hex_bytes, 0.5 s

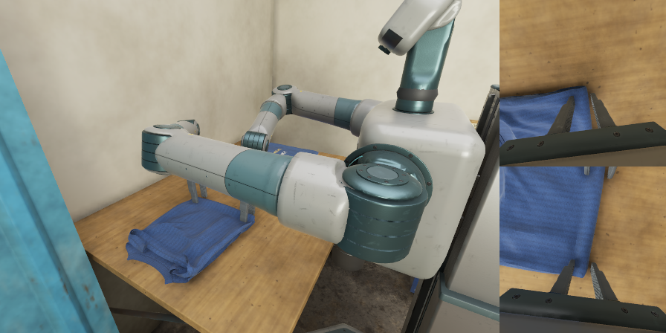R -10 511 745, -9 99 5, 52 1 85, 40. L -195 510 862, 9 99 -6, 52 1 86, 40. Base. Camera 538, 0 41 91, 100 1 0

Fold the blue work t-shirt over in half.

7FC80681B800800800B0A7FD7F8821800800800B05800800800
